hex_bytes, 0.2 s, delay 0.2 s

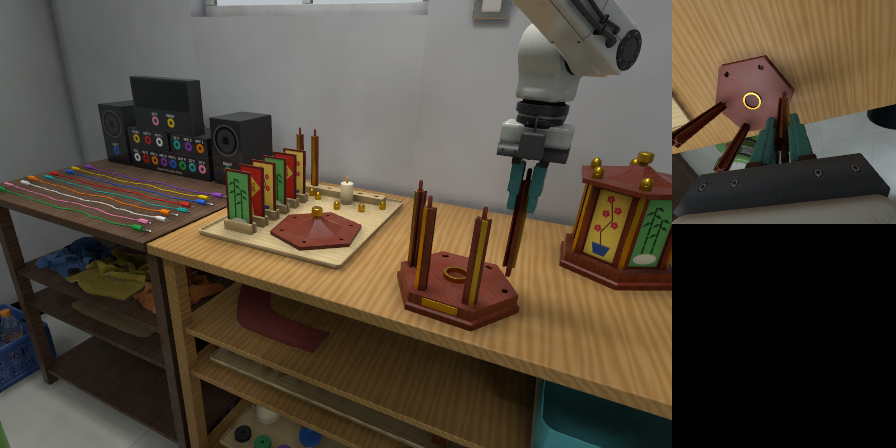R 301 217 623, 0 100 -1, 86 0 -52, 18. Base. Camera 415, 1 39 92, 100 -3 0

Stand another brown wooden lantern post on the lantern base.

8028068B5800800800E66800800800
